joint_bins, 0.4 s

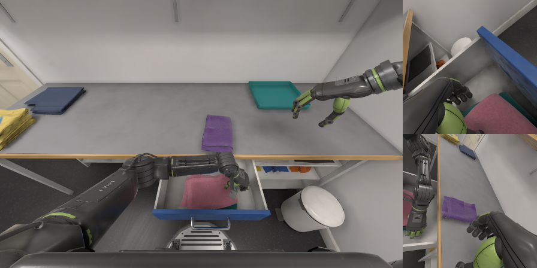R joints 80 80 -55 105 112 -81 -27, 411 -338 1071, 0 1 -100, 58 82 1, 57, tips 15 11 124, 21 83 125, 4 83 125, -12 83 122, -27 85 109. L joints 52 -1 -89 81 56 -60 -7, 328 -159 704, 0 19 -98, -1 98 19, 63, tips 15 -8 125, 21 -85 125, 4 -85 125, -13 -86 122, -28 -88 109. Torso joints 387. Base. Head 0 49. Camera 100 -3 1353, 66 0 -75, 0 -100 0

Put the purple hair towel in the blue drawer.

128 128 128 128 128 128 128 152 128 128 128 128 128 128 128 128 128 128 128 128 128 128 128 131 131 133 137 130 127 130 167 128 128 128 128 128 128 128 128 128 128 128 128 128 128 128 128 128 128 128 128 128
